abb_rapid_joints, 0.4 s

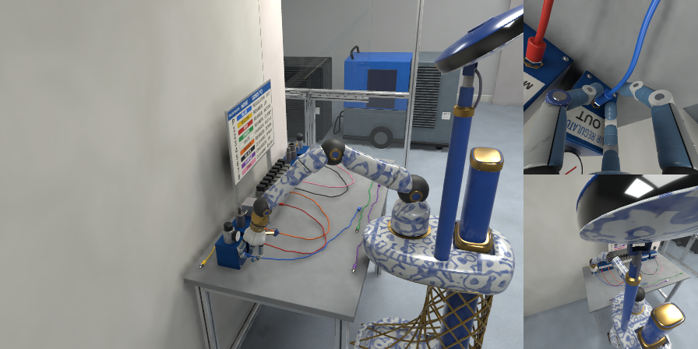R joints -16 55 15 77 -32 37 -54, 644 237 875, 30 0 -95, -19 98 -6, 25, tips 0 -20 146, 18 11 147, -17 10 147. Torso joints 571. Base. Camera 26 1469 1928, 36 -82 -45, -93 -37 -7
MoveAbsJ [-16.2,54.9,14.5,77.2,-32.4,36.6,-54.2], vmax, fine, tool0;
g_MoveTo 24.7;
Set_thumb [0.0,-20.2,146.5];
Set_index [18.0,10.6,146.9];
Set_middle [-17.1,10.3,146.5];
Set_torso [571.1];
Set_base [0.0,0.0,0.0];

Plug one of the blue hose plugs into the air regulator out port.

MoveAbsJ [-16.6,44.5,12.5,88.4,-29.2,38.1,-45.0], vmax, fine, tool0;
g_MoveTo 36.3;
Set_thumb [0.0,-24.2,146.4];
Set_index [21.0,12.6,147.0];
Set_middle [-25.0,12.7,147.4];
Set_base [0.1,0.0,0.0];
